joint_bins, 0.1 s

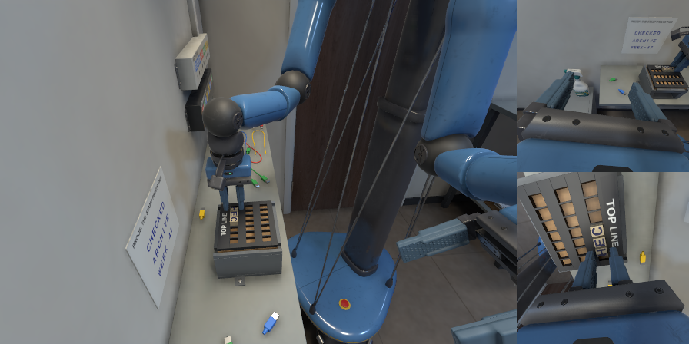R joints -34 24 80 0 -104 145, 494 64 121, 0 0 -100, 93 -36 0, 25. L joints 67 2 119 67 -101 109, 402 455 292, 84 -33 -42, -43 -89 -16, 94. Torso joints 803. Base. Camera 620 515 552, -32 -74 -59, -91 42 -3

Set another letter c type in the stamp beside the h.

133 121 142 128 121 123 82 128 128 129 128 128 128 255 128 128 128 128
